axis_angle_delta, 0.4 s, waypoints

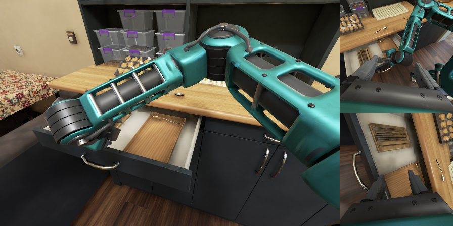R 507 -38 940, 66 -26 -71, 43 -64 64, 60. L 383 96 1194, 22 -75 -63, -97 -17 -14, 94. Camera 119 -40 1243, 74 -37 -57, -45 -89 0

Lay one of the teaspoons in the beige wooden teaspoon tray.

right position: 5.1 -13.5 2.8; rotation: 0.96 0.00 0.27 21.8
left position: 0.0 0.0 0.0; rotation: 0.99 0.08 0.14 0.1
